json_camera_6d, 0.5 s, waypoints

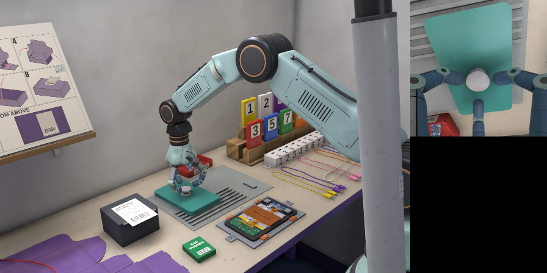R -64 159 1182, 8 94 34, -100 9 0, 47, tips 0 -31 132, 27 16 133, -27 16 132. Base. Camera 1426, -5 -93 -37
{"arm": {"position": [-0.064, 0.159, 1.182], "rotation": [0.029, 0.338, -0.941, -0.996, 0.088, 0.002], "gripper": 0.047, "thumb": [0.000, -0.031, 0.132], "index": [0.027, 0.016, 0.133], "middle": [-0.027, 0.016, 0.132]}, "base": [0.000, 0.000, 0.000]}

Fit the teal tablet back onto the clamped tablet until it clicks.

{"arm": {"position": [-0.061, 0.182, 1.189], "rotation": [0.029, 0.338, -0.941, -0.996, 0.089, 0.001], "gripper": 0.047, "thumb": [0.000, -0.032, 0.132], "index": [0.027, 0.015, 0.132], "middle": [-0.028, 0.016, 0.132]}, "base": [0.000, 0.000, 0.000]}
